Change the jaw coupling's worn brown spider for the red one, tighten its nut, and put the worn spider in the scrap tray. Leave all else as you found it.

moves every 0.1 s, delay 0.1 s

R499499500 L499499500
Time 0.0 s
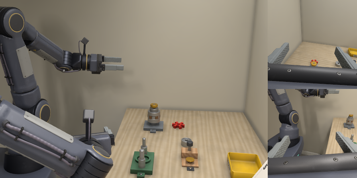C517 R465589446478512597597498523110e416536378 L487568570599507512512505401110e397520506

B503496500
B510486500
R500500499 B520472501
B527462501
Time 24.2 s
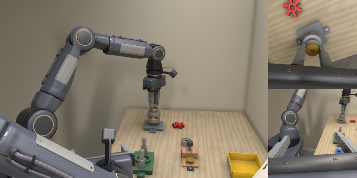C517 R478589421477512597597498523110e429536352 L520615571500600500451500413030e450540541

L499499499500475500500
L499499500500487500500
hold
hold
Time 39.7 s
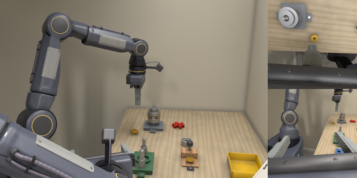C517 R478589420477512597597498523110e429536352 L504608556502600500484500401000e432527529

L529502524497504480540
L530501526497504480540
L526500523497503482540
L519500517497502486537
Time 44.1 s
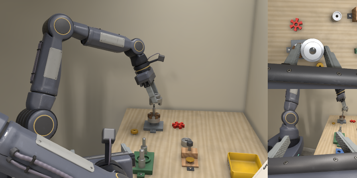C517 R478589421477512597597498523110e429536352 L523604557540591490477500403053e431528530

L502521456
L501532470
L500540482
L499541493e516509512
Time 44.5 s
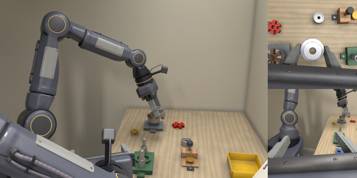C517 R478589420477512597597498523110e429536352 L524614538540591491477500403053e431527528

L498538498e516510513
L498529500e514509510
L499519500
L498512500
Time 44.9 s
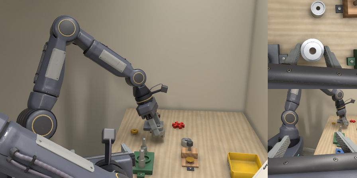C517 R478589421477512597597498523110e429536352 L524631536540591490477500403053e438531533

L499508500
L499504500
L499501500500500500519
hold
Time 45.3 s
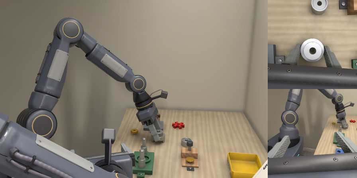C517 R478589420477512597597498523110e429536352 L524635536540591490477500403053e440532534

hold
hold
hold
hold
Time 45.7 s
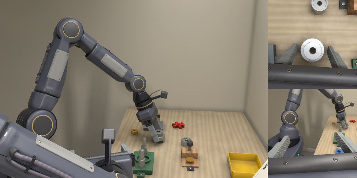C517 R478589420477512597597498523110e429536352 L524635536540591490477500403072e440532534

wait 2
L499491499
L499481500
L499469500
L499459502
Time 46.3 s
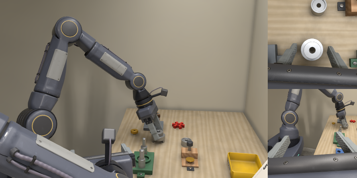C517 R478589420477512597597498523110e429536352 L524632536540591490477500403072e438531533

L499455508500503499500
L499455517500506499500
L497465529500510499500
L496476540499513498500
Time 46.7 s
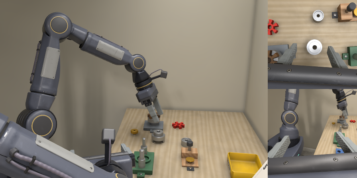C517 R478589420477512597597498523110e429536352 L524614540540591489473500404072e431527529

L496489545499515498500
L496497547499515498500
L496502542499514498500
L496505535499512498500e511517523
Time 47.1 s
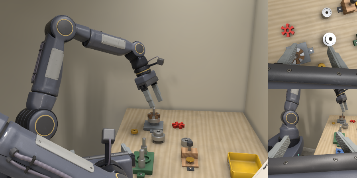C517 R478589420477512597597498523110e429536352 L522607559539590479453500412072e435530534

L497508523500508498500
L498509513500504499500
L499505504
hold
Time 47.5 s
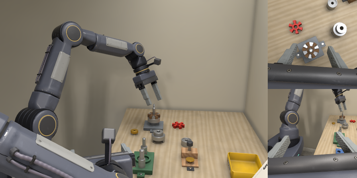C517 R478589421477512597597498523110e429536352 L521611570538588473442500419072e438536541

hold
hold
L499506499500501500500
L499514499
L499522499
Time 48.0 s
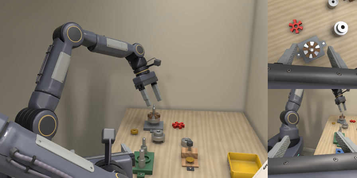C517 R478589420477512597597498523110e429536352 L521612570538589473442500419072e439537542

L499524499
L499520500
L499515500
L499511500
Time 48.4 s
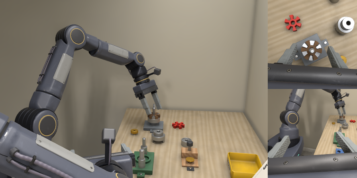C517 R478589421477512597597498523110e429536352 L521622570537589472441500419072e440539544

L499508499
L499504499
hold
hold
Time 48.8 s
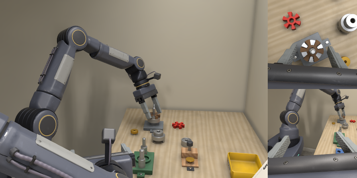C517 R478589421477512597597498523110e429536352 L522626570538589473441500419072e441540545

L499499500500500500477
hold
hold
hold
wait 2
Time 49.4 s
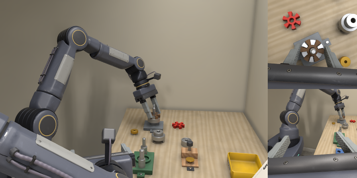C517 R478589421477512597597498523110e429536352 L522626570537589472441500419054e441540545

hold
L499498499500500500494
hold
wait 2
L499493499
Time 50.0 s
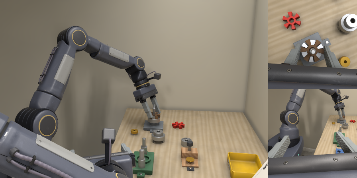C517 R478589421477512597597498523110e429536352 L522626570537589472441500419054e441540545

L499486499
L499478500
L499473500
L499468499
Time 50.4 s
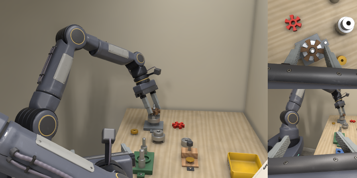C517 R478589421477512597597498523110e429536352 L522619570537589472441500419054e440539544

L501467495
L510473485
L519482473
L525490464
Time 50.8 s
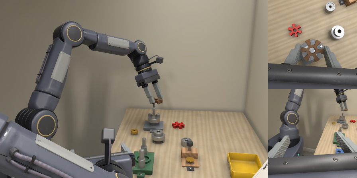C517 R478589421477512597597498523110e429536352 L525607566537589472441500419054e439536540

L528496459
L529499457
L530500457500499499500e513503497
L531500456
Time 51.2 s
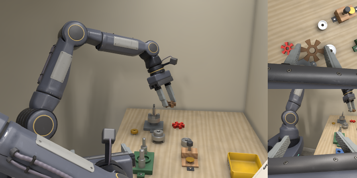C517 R478589420477512597597498523110e429536352 L537606548537589473441500419054e443535537

L530501456
L530500456
L530500456500499500500
L530500456
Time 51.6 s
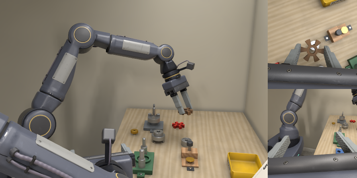C517 R478589420477512597597498523110e429536352 L551606530538589473442500418054e451537535

L530500457500499499500
L531500457
L530500458
L529500457
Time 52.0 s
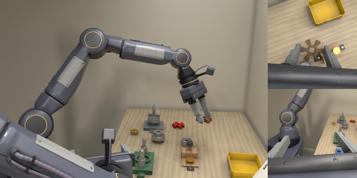C517 R478589420477512597597498523110e428536352 L564607511538589473443500418054e463541529

L530500457500499500500e531517479
L529500458e531519477
L530502457e531522472
L529507458500499499500e530524469
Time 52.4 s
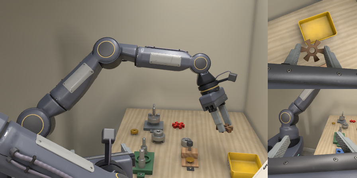C517 R478589420477512597597498523110e428536352 L578607492538589474444499417054e476548520

L527514462e528527470
L520521471e522525477
L513526481e516521486
L506523491
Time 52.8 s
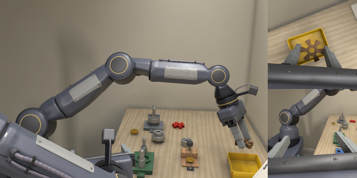C517 R478589420477512597597498523110e428536352 L589615477538589474445500417054e488558508

L501516497
hold
L499502501
hold
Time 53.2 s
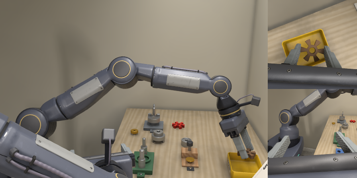C517 R478589420477512597597498523110e428536352 L590621476539588474445500417054e490562506

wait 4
L498499501
hold
hold
hold
L503504503500499500500
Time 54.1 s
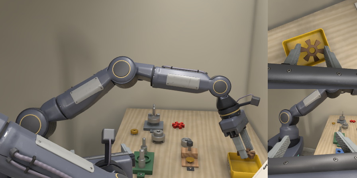C517 R478589420477512597597498523110e428536352 L590621476539588474445500417054e490562507

L506510506
L505520505
L501527502
L499526500
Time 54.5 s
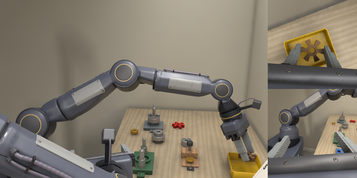C517 R478589420477512597597498523110e428536352 L592626478539589474445500416054e492565507

L499520500
L499514500
L499509500
L499504500
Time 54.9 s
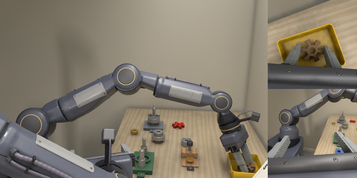C517 R478589420477512597597498523110e428536352 L592636478539589474445500416054e493568507

L499501500500500500510
hold
hold
hold
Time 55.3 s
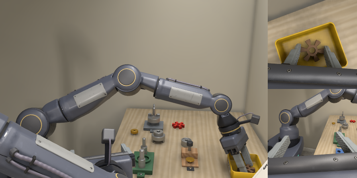C517 R478589420477512597597498523110e428536352 L592637478539589474445500416054e493569507

hold
hold
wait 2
L499490500
L498480500
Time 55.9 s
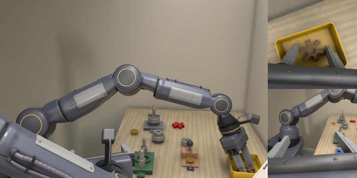C517 R478589420477512597597498523110e428536352 L592637478539589474445500416064e493569507

L498468500
L498459502500499500500
L496453507501498500500
L493454514501497500510
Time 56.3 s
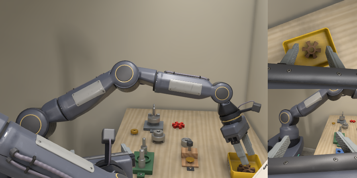C517 R478589420477512597597498523110e428536352 L592625478539588474446500416064e491564506

L488461526501494501500
L483470536500491502500
L479483545501489502500e480479524
L478494548501489502500
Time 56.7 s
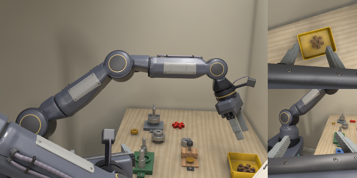C517 R478589420477512597597498523110e428536352 L587608488540589479453500412064e485555509

L477498551501488502500
L477499549501488502500
L476500550501488502500
L477500549500488502500
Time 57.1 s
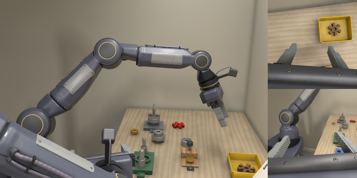C517 R478589420477512597597498523110e428536352 L578606510540591487470500405074e475547519

L476500551500488503500
L477499549501489503500
L476499551501488503500
L476499549500488502500
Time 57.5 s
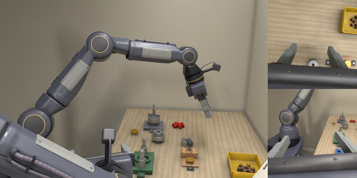C517 R478589420477512597597498523110e428536352 L568607531539592495487500401074e468543526

L476500549500488502500
L476500549500488502500
L477503547500488503500e492502513
L478508546500489502500
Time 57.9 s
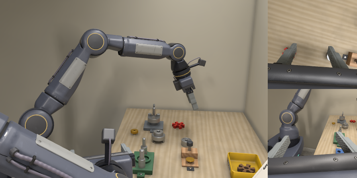C517 R478589420477512597597498523110e428536352 L558607552536593501505500400074e462541530

L482520538500491502500
L485531530500493502500
L491536518500495501500
L494535510
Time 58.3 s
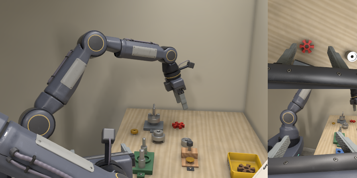C517 R478589420477512597597498523110e429536352 L550615570532595506519500402074e461543535

L497527504
L498517501
L499507500
L499501499
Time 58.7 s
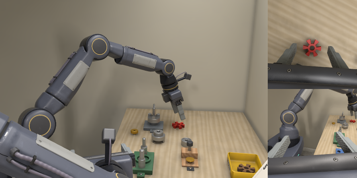C517 R478589421477512597597498523110e429536352 L549628573532595506521500402074e463546538

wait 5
L499499499
hold
hold
hold
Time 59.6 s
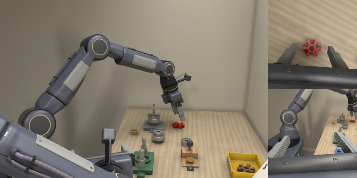C517 R478589421477512597597498523110e429536352 L549628572532595507521500402074e463546538

L499506499500499501500
L499514499500499502500
L500518499
L499517500
